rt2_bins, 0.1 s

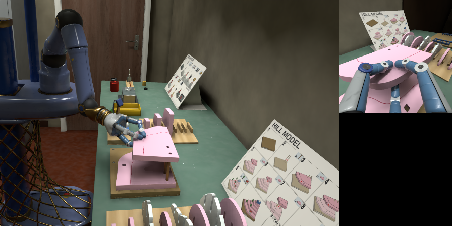R 420 -545 154, 74 -64 -21, -64 -56 -54, 16, tips 0 -14 144, 11 1 142, -20 11 147. Base. Camera 294 -1454 617, 22 90 -36, 98 -20 9

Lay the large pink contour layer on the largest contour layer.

0 128 128 124 126 126 127 253 128 128 128 128 128 128 128 128 128 128 128 128
